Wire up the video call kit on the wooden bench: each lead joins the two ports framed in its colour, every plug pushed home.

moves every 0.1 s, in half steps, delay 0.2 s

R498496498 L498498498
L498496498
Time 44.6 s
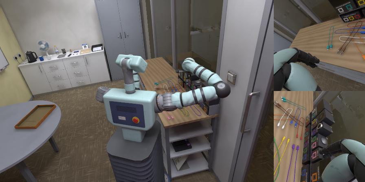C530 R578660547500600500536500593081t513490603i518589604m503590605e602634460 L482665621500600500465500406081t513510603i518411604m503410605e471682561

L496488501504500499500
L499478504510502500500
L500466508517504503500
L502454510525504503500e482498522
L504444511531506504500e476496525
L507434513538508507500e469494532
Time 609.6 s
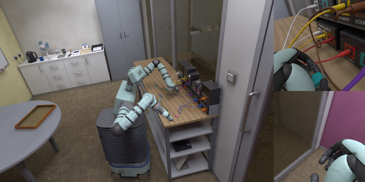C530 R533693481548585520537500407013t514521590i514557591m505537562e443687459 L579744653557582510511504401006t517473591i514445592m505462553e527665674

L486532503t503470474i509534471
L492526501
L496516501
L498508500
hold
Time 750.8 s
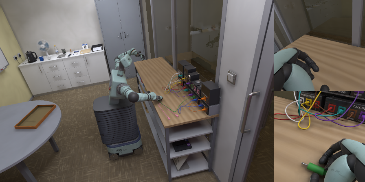C530 R523754634486582556597500523013t514522590i514557592m506537562e467685550 L498693790549585483469500405019t514483590i514439592m505464562e408687807

Rm499499501
hold
hold
R498498500502500500500t500502500i500497500
Rt501505500i501495500
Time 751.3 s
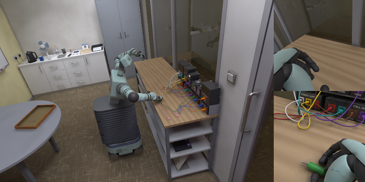C530 R523754634486582556597500523013t514522590i514557592m505536562e467685550 L498693790549585483469500405019t514483590i514439592m505464562e408687807

Ri501495500
Rt500503500i500495500m501501500
Ri500495500
Rt500501500i501495500
Rt500497500i501495500m500500501
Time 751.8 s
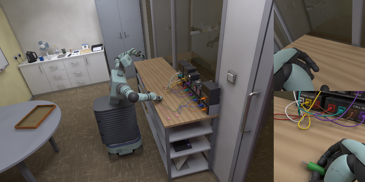C530 R523754634486581557597500523005t515526590i515552592m505536562e467685550 L498693790549585483469500405019t514483590i514439592m505464562e408687807

Ri501495500
Rt500504498i500496497
Rt501515494i502489492m500500498
Rt503522488i504484486m500500497
Ri504484487
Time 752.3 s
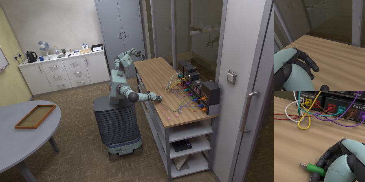C530 R523754634486581557597500523003t514525590i516546591m506537562e467685550 L498693790549585483469500405019t514483590i514439592m505464562e408687807

Rt502516492i503487491m500500497
Rt501511495i502490494
Rt501508496i502492495m500500497
hold
Rm500500497
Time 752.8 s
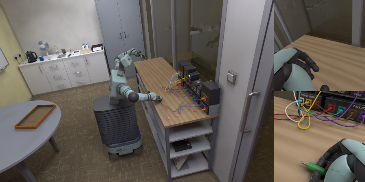C530 R523754634486581557597500523001t514527590i516546591m506537558e467685550 L498693790549585483469500405019t514483590i514439592m505464562e408687807

hold
hold
R498490498t503509495m500501498
R499480496
R500466492
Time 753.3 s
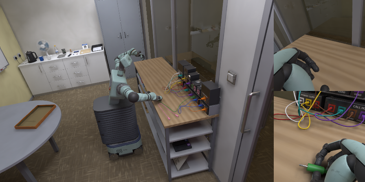C530 R523754634486581557597500523001t513527590i520545591m506537555e467685550 L498693790549585483469500405019t514483590i514439592m505464562e408687807

R502456487
R501452486
R501454486
R500470490
R499488496
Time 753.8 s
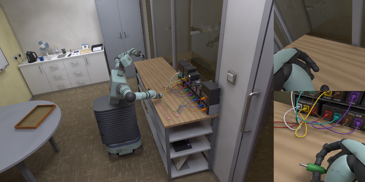C530 R524744631486581557597500523002t514527590i520545591m506538553e461683549 L498693790549585483469500405019t514483590i514439592m505464562e408687807

Rt504510495
hold
R498498500498502500500
R498496500498514509500
R504494499497526517500
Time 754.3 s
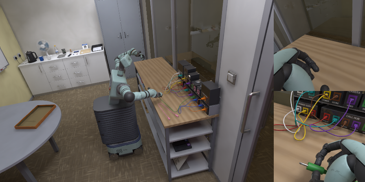C530 R524742630486581557597500523002t515527590i520546591m506538553e459682549 L498693790549585483469500405019t514483590i514439592m505464562e408687807

R532488496494536522500
R564478494492544524500
R584470492492546522500t504511494i498491494
R592468491491546518500t504513493i498489493
R592466493490548512500t504515491i500487491e575490539
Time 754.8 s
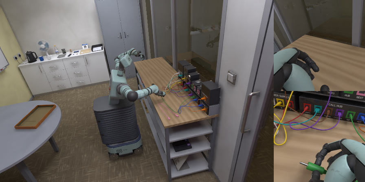C530 R532739629488582557599516497002t515527590i520546591m506538553e466682551 L498693790549585483469500405019t514483590i514439592m505464562e408687807

R590466493489552508500t503517491i503486491
R586466492488554502500t502518490i504484489
R584468494489556498500t501520488i504482487
R580470495489556496500
R578472493489556494500t501522486i505479485
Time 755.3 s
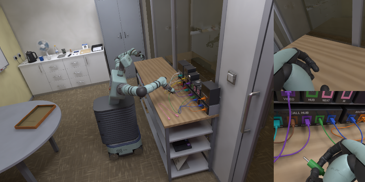C530 R560731627507586550581525446001t519529589i516546591m506538553e485680561 L498693790549585483469500405019t514483590i514439592m505464562e408687807

R574472494490556488500
R570474495489558484500
R566474496490556480500
R562476496487554476500
R552480496487554476500
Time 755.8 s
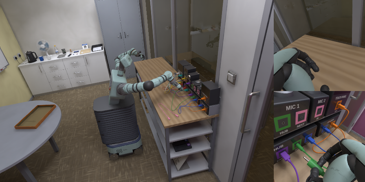C530 R580724625534588533547515413000t519529590i515546592m506538553e500677578 L498693790549585483469500405019t514483590i514439592m505464562e408687807

R542486498488552480500t500521486i505479483
R535498502491542485500e533502589
R531506504494530489500e525506581
R527506503497516494500
R519506503
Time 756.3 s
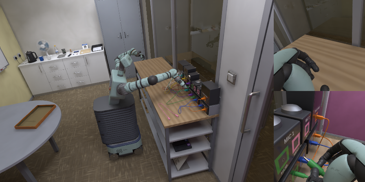C530 R596721624559581501500501400000t519529590i515546592m506538553e511676600 L498693790549585483469500405019t514483590i514439592m505464562e408687807

hold
Rt499518489i505481486m500500499
Rt498514492i504485489m500501498
Rt497510495i502488493
R500498498
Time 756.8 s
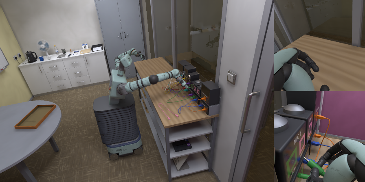C530 R600723624560580497496500400000t518529590i515546592m506538552e513678608 L498693790549585483469500405019t514483590i514439592m505464562e408687807

Rm500500501
hold
hold
R498494498498494502500
R498492498499488506500
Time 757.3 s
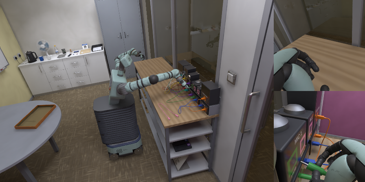C530 R600723624560580497496500400002t514528591i517546593m506539552e513678608 L498693790549585483469500405019t514483590i514439592m505464562e408687807

R498492500500482512500
R500490500501478514500
R500490500500478512500
R500490500498480513500
R498492500498484511500
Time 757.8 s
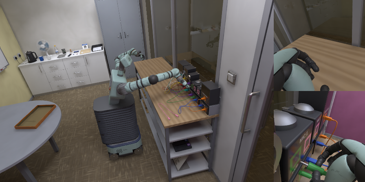C530 R600721625552585505511500401002t514528591i517546592m506539552e513677605 L498693790549585483469500405019t514483590i514439592m505464562e408687807

R498494500499488506500
hold
hold
hold
R498496498500500500500t503512494i501489493m500499500
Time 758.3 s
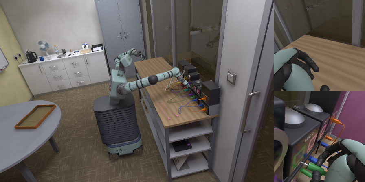C530 R600721626545589510522500402002t514528591i517546592m506539552e512677604 L498693790549585483469500405019t514483590i514439592m505464562e408687807

hold
R499498494500504500500
R504500489502510498500
R506502491501510496500
R507500495
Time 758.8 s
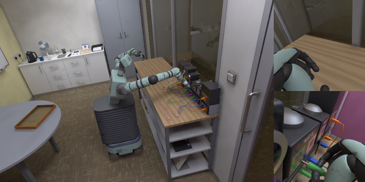C530 R600721625546589509520500402001t515528591i515546592m506538552e512677604 L498693790549585483469500405019t514483590i514439592m505464562e408687807

R506498499500502500500
R506498499
R504496499
Rt502514492i503487491
Rt503516491i504485490
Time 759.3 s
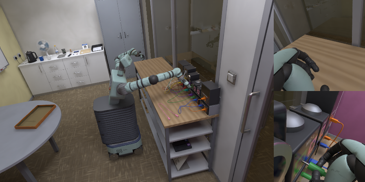C530 R602721624547588507516500401001t515528590i515546592m506538552e513678607 L498693790549585483469500405019t514483590i514439592m505464562e408687807

Rt503518489i504483488
Rt504520488i505482486
Rt504522486i505480484
R498498500t504523485i505479483
R494498499
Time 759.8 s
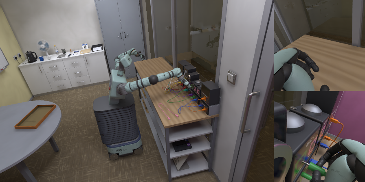C530 R603721624547588507516500401001t514528590i516546592m506538552e513679607 L498693790549585483469500405019t514483590i514439592m505464562e408687807

R489498498
R487496496t504521486i505480484
R487496496t503517489i504484488m500501499
Rt502513493i503487492
Rt500511494i502489493
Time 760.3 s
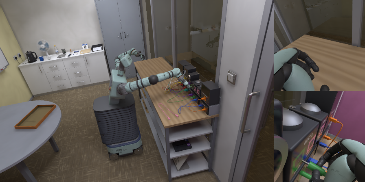C530 R601721624547588507516500401001t515528590i516546592m506538552e513678605 L498693790549585483469500405019t514483590i514439592m505464562e408687807

hold
Rt501511494m500499501
hold
hold
R500494502500498500500
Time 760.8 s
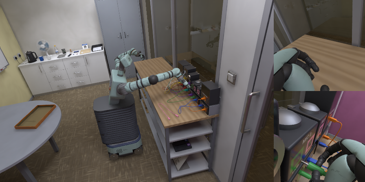C530 R601722624547588507516500401002t515528590i517546592m506538552e512677605 L498693790549585483469500405019t514483590i514439592m505464562e408687807

R503494506500496502500
R503494506
R504496501
R504496499
R504498499
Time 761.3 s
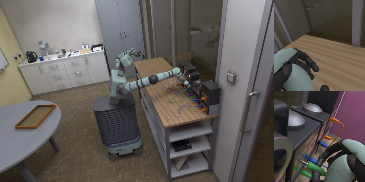C530 R602721625546588508517500402001t515528590i517546592m506538552e513678606 L498693790549585483469500405019t514483590i514439592m505464562e408687807

Rt502514493i501487492
R502498502t503516491i502485490
Rt504518489i503483488
Rt505520487i504482486
Rt505522485i505480484
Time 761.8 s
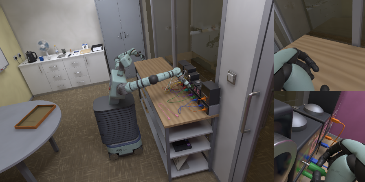C530 R602721625546588508517500402001t513528590i516546592m506538552e513678608 L498693790549585483469500405019t514483590i514439592m505464562e408687807

Rt505523485
R497496496i505480483
R493496497
R489496496
R487496496t504520487i505482486
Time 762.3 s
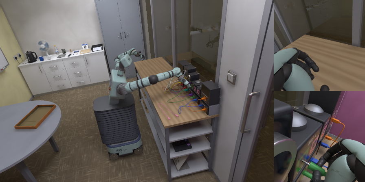C530 R602721625546588508517500402001t514528590i516546592m506538552e513678607 L498693790549585483469500405019t514483590i514439592m505464562e408687807

R487496496t503516491i503485490m500501499
Rt502512493i502489493
Rt501511494i502490494
hold
hold
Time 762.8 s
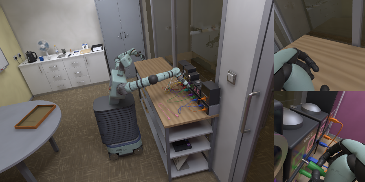C530 R600721625546588508517500402002t515528590i516546592m506538552e512677605 L498693790549585483469500405019t514483590i514439592m505464562e408687807

R502498500
R506498499500498500500m500499501
R506500499
R504498499
R504496501
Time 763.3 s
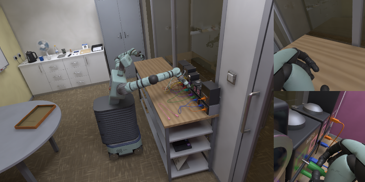C530 R601721625546588508518500402002t515528590i516546592m506538552e513677606 L498693790549585483469500405019t514483590i514439592m505464562e408687807

R504496501
Rt502512494i502488493
Rt502515493i502486491
Rt502517491i503484489
Rt502519489i504482487
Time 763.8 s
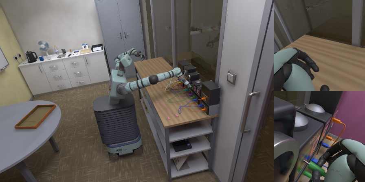C530 R603721626546588509518500402001t515528590i516546592m506538552e513678608 L498693790549585483469500405019t514483590i514439592m505464562e408687807

Rt503522486i505480484
R500494498t503523485i505479483
R499490496500500498500
R502490498501500494500
R506492499502500491500
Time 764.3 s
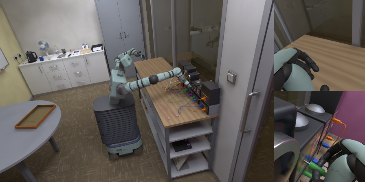C530 R603721626546588509518500402001t515529590i515546592m506538552e513678608 L498693790549585483469500405019t514483590i514439592m505464562e408687807

R507492503502500487500
R509494504501500484500
R511496506502500487500
R514496508
R516496507
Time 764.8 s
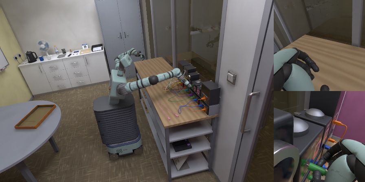C530 R605720626555583509518500402001t513529590i515547593m506538552e513679606 L498693790549585483468500405019t514483590i514439592m505464562e408687807

R514496508
R514498508i506478480
hold
hold
R507498503t506519489i505480484 L511524492500510500500t500499500i500502500
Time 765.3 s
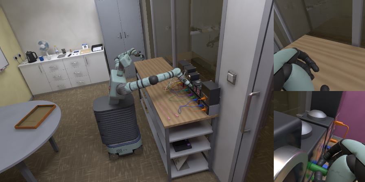C530 R607720626556583510517500401000t511530589i515548593m506538552e514680609 L497693790550585483469500405019t514483590i514439592m505464562e408687807

R504498501t502508496i502490494 L521550484500522498500t500497500i500503499e483506497
R500496500t500499500i500500501 L528568478497530496500t501486496i502514494m500500498
R495490497i500501500 L532578474497534496500t500497500i500502500m501500500
R485476497t500498500i500501500 L531582470497538496500t501491497i501509497m500500499
R473462495t500498500i500502499 L529582470497538496500t500504502i499495503m500500501
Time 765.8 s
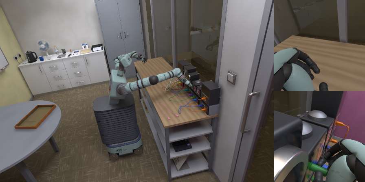C530 R607720627556582510518500402002t511529589i515549594m506538552e514680608 L503705786547585474453500412007t514475589i515447589m505464561e405688806

R453452490t500495500i499505499 L527580469497538496500
R438454485t501492501i499509499m500499505 L529582468497538496500
R421470482t502495501i499507499m500499507 L531582470497538496500
R406486479t503498501i500503499m500499507 L531580472497536496500
R401488472500494502500m500500505 L524564477497528496500
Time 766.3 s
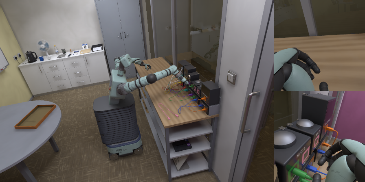C530 R596710625556582510518499402011t511522590i514556592m506537555e509671600 L512729778536583457425499434012t514478590i514443592m505464562e406688807

R401484462501488504500 L515542483498520498500
R404478453501484504500m500500502 L506520491
R407472448499480504500
R410470446499476504500 L498496498
R412468445499474504500
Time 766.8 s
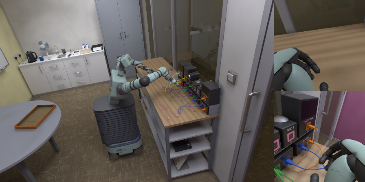C530 R570706615554582516528500404012t514522591i514557592m506536562e493665577 L517742773529581450413500450012t514478590i514443592m505464562e416684807

R414468445499474504500
R414468445499474504500
R414468443499474504500
R417468447499476504500
R435474457496480503500e436544471
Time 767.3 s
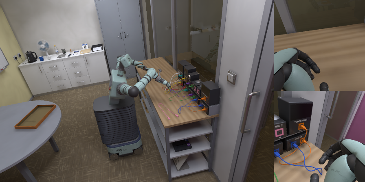C530 R548699603548584526549500413012t514522591i514557592m506536562e469675554 L517742773529581450413500450012t514478590i514443592m505464562e417684807

R456482470496486503500
R475488484
R491494496500498502500
hold
hold
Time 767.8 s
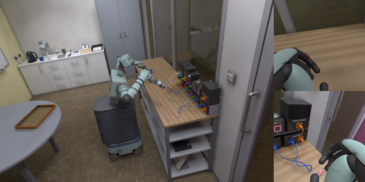C530 R532693593542585532562499421012t514522591i514557592m506536562e453686547 L516742773529581450413500450012t514478590i514443592m505464562e417684807

hold
hold
hold
R498496498 L500496498
hold
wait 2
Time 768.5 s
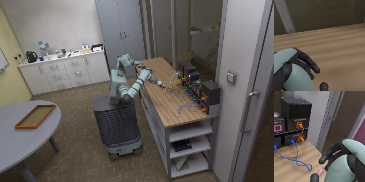C530 R533693593541585532562500422012t514522591i514557592m506536562e453686547 L517742773529581450413500450012t514478590i514443592m505464562e417684807

B500499500
B500495500
B500489500
B500484500
B500478500
B500473500
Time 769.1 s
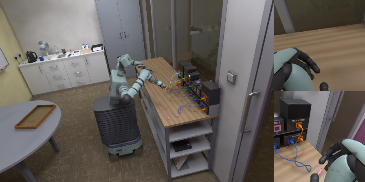C530 R533693591541585532562499422012t514522591i514557592m506536562e453686544 L517742771529581449413499450012t514478590i514443592m505464562e417684805

B500468500
B500463500
B500458500
B501454500
B501450500
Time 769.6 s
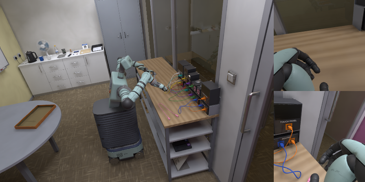C530 R535693577541585532562500422012t514522591i514557592m506536562e456686529 L520742757529581449413500450012t514478590i514443592m505464562e420684789

B500446500
B500442500
B500439500
R497498496 B500437500
B500434500
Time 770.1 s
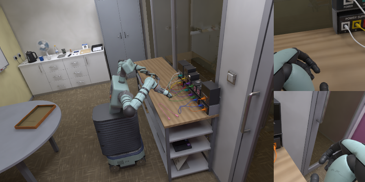C530 R541693547541585532562500422012t514522591i514557592m506536562e462686501 L525742727529581450413499450012t514478590i514443592m505464562e425684761

B500432500
L498496498 B501430500
B501429500
B500428500
B500427500
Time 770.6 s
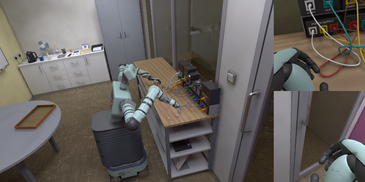C530 R548693510541585532562500422012t514522591i514557592m506536562e468686464 L532742690529581450413500450012t514478590i514443592m505464562e432684725

B500427500
B500428500
B501430500
B501431500
B500432500
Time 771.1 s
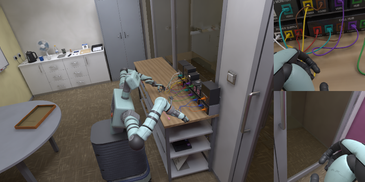C530 R554693474541585532562500422012t514522591i514557592m506536562e475686424 L538742654529582450413500450012t514478590i514443592m505464562e439684685

B500434500
B500436500
B500440500
B500443500
B500446500
